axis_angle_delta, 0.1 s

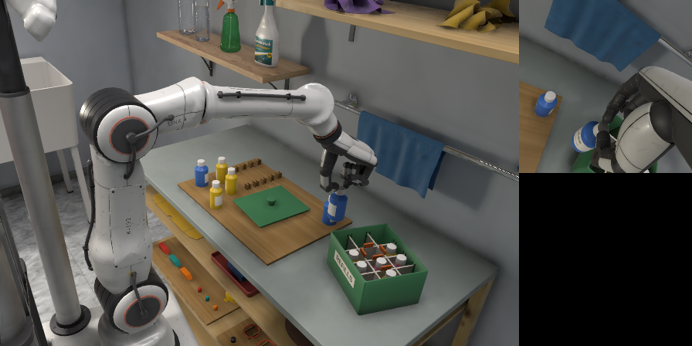R 622 57 206, 0 1 -100, 100 -9 0, 6, tips 24 47 155, 26 84 157, 9 64 90, -14 60 80, -31 60 72. Base. Camera -40 -658 787, 44 75 -50, 88 -48 4

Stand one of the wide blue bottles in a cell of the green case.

position: 2.0 -4.8 0.3; rotation: -0.63 -0.49 -0.60 0.4; gripper: 0.0; thumb: 0.2 1.7 -0.8; index: 0.2 -1.6 -0.9; middle: 0.0 0.0 -0.1; ring: 0.0 0.2 -0.1; little: 0.1 0.0 0.0
base: 0.0 0.0 0.0
